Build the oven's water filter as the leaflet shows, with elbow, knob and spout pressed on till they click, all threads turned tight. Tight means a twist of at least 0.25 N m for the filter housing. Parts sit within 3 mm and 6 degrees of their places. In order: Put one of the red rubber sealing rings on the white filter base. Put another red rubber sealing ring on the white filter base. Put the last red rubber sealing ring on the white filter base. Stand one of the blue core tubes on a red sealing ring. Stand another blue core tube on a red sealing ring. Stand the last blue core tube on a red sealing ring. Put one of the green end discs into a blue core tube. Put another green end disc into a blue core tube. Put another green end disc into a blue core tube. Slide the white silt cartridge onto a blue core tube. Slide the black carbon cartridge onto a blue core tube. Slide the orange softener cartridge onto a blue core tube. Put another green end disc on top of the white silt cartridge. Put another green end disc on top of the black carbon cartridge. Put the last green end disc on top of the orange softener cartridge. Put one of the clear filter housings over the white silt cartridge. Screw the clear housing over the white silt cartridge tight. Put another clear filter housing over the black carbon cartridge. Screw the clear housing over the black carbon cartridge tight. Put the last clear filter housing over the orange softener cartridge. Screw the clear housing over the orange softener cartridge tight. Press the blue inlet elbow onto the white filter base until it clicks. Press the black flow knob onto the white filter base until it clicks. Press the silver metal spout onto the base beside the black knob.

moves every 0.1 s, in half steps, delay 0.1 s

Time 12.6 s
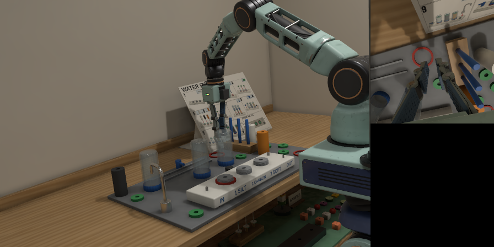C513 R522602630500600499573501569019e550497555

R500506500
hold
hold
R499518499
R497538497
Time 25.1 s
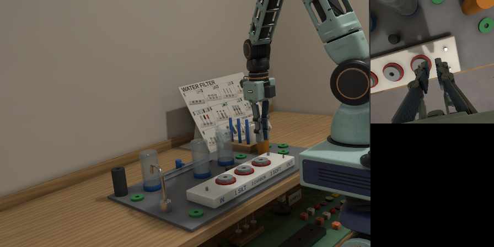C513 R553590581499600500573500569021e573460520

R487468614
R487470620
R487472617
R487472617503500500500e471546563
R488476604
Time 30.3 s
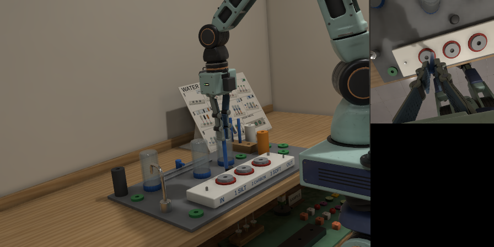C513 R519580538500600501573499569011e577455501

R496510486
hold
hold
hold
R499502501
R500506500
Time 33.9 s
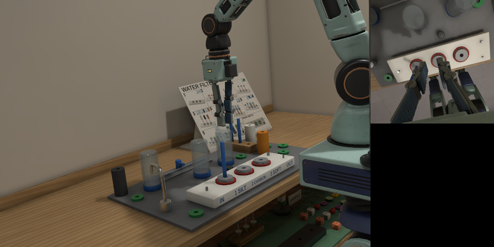C513 R525572564500600499573500569024e572458509

R527508615
R527510615503500500503
R527510617
R527510617
R528510616
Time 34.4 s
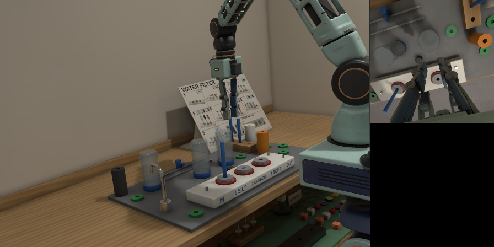C513 R532575596500600500573500569027e562467526

R528510616
R525510613
R523508603
R521508588
R517506568
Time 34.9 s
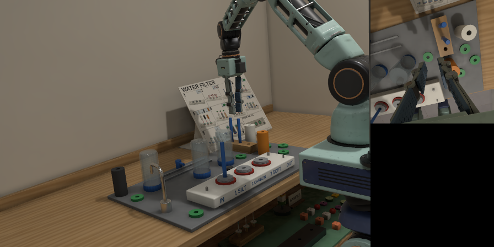C513 R539577626500600500573500569027e560481547

R510504546
R504502525
R500500508500500500500
hold
hold
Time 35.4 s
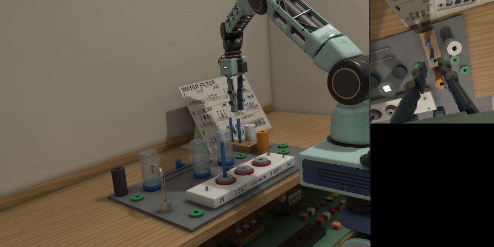C513 R541578635500600500573500569027e560485553

hold
R500520500
R500542500
R499558501e485520508
R500560500
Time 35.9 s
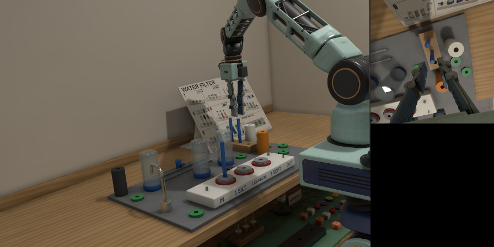C513 R541586635500600500573500569027e559488554

R500548500
R500530500
R500516500
hold
hold
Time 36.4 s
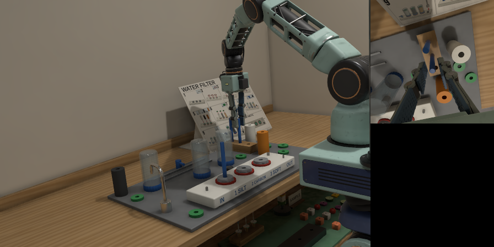C513 R541594635500600500573500569027e557490556

R500498500500500500481
hold
hold
hold
hold
hold
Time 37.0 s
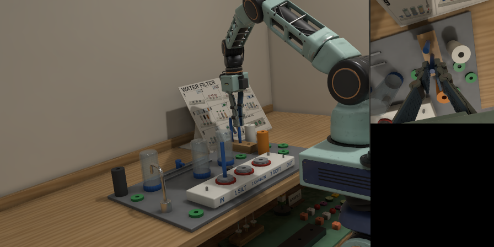C513 R541593635500600500573500569011e557490556

hold
hold
R500478500
R501456499
R500444497
R498448493
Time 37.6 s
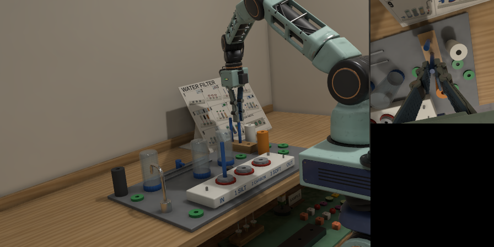C513 R541586635500600500573500569011e559487554

R497460470
R495470445
R492480413
R491486393
R490492382
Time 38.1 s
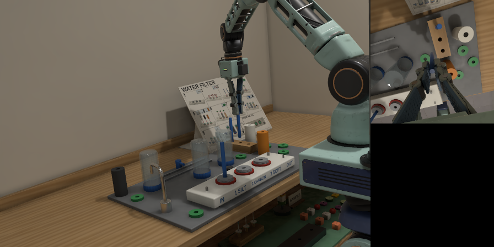C513 R539578617500600501573500569011e561474539

R489494377
R490498382
R490500382
R490500382
R489500380
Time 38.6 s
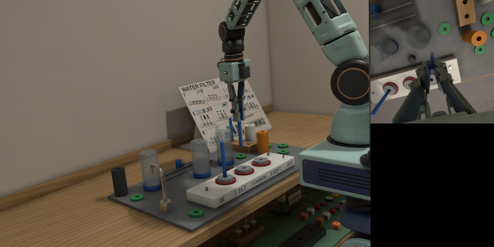C513 R536578584500600501573500569011e569460517

R490502379
R490502384
R491506401499500501500
R492510415
R494514444
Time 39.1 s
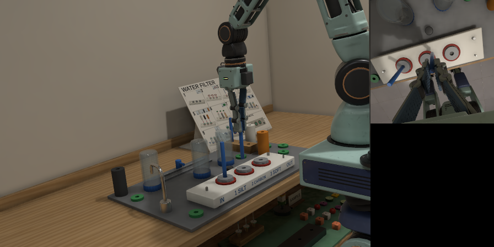C513 R534579555500600501573500569011e581455505

R495514469
R498510487
hold
hold
hold
R501502501
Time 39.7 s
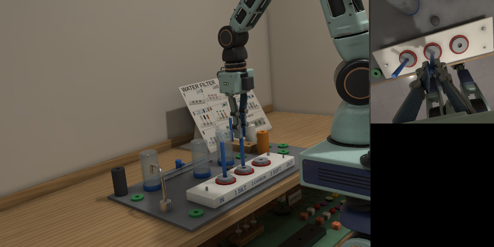C513 R533581551500600500573500569011e582454504

R501506501
R500508500
R500510500
R500510500
R500510500
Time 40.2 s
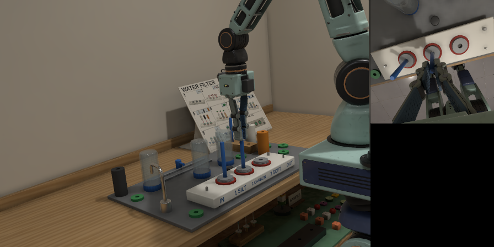C513 R534583551500600500573500569011e580455505

R500510500
R500510500
R500508500
R501508499
R501508499
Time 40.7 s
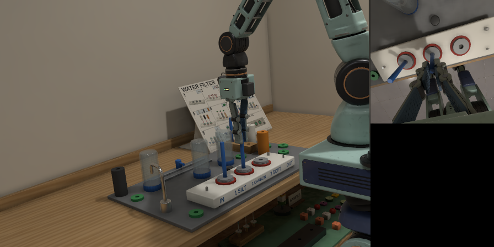C513 R534586551500600500573500569011e578455505

R500504500
hold
hold
R500500500500500500513
hold
hold
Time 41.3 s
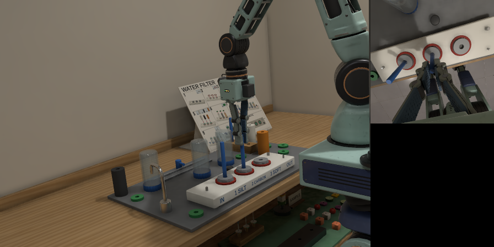C513 R534587551500600500573500569013e578455505

hold
hold
hold
R500488500
R500466500
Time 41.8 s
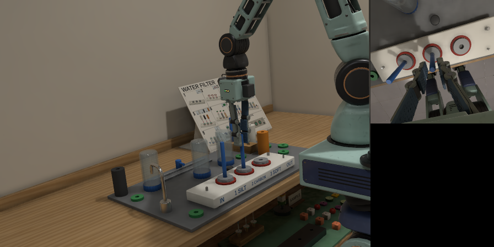C513 R534586551500600500573500569024e579455505

R500448506
R501442514
R501450538
R501466568
R499482595
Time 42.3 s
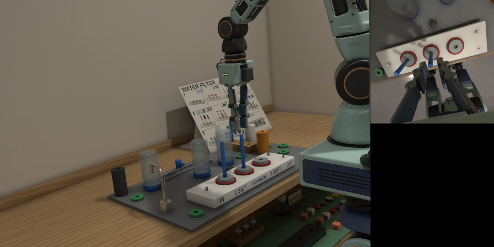C513 R534573557499600500573500569024e583454505

R498498611e429522541
R500508620e424530553
R500510620501500499500
R501512622
R500512623
